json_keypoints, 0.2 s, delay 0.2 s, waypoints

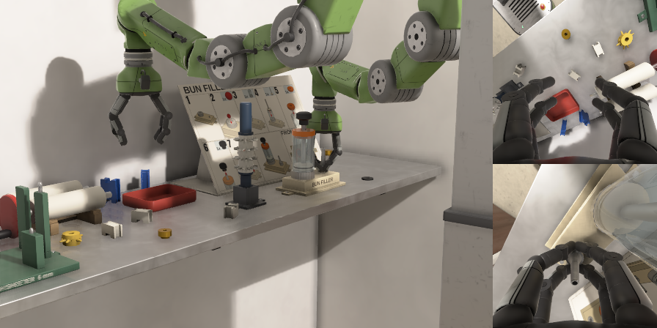R 517 -426 51, 0 0 -100, 82 57 0, 0, tips 19 -4 146, 18 6 146, -18 3 145, -18 -3 145. L 618 134 194, 0 0 -100, 60 80 0, 60, tips 18 38 147, 18 -38 147, -18 -37 147, -18 37 147. Base. Camera -535 1252 466, 60 -77 -20, -79 -61 0
{"right": {"points": [516.5, -426.7, 170.7, 508.6, -432.0, 50.7, 525.1, -420.6, 50.8], "thumb": [19.3, -4.4, 145.6], "index": [18.4, 6.3, 145.9], "middle": [-18.4, 3.3, 144.6], "ring": [-18.4, -2.6, 144.6]}, "left": {"points": [617.7, 133.9, 313.8, 641.7, 166.1, 193.8, 593.7, 101.6, 193.8], "thumb": [18.4, 38.2, 146.8], "index": [18.4, -38.3, 146.6], "middle": [-18.4, -37.4, 146.6], "ring": [-18.4, 37.5, 146.6]}, "base": [0.0, 0.0, 0.000]}

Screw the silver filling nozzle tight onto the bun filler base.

{"right": {"points": [516.2, -426.4, 171.9, 504.4, -434.4, 51.9, 528.3, -417.7, 52.0], "thumb": [18.2, -14.0, 146.8], "index": [18.4, 14.5, 147.0], "middle": [-18.4, 14.3, 146.4], "ring": [-18.4, -14.8, 146.7]}, "left": {"points": [617.1, 134.7, 313.8, 641.8, 167.0, 193.9, 593.3, 102.5, 193.7], "thumb": [18.4, 38.6, 146.7], "index": [18.4, -38.4, 146.5], "middle": [-18.4, -37.3, 146.5], "ring": [-18.4, 37.3, 146.5]}, "base": [-0.2, 0.0, 0.000]}
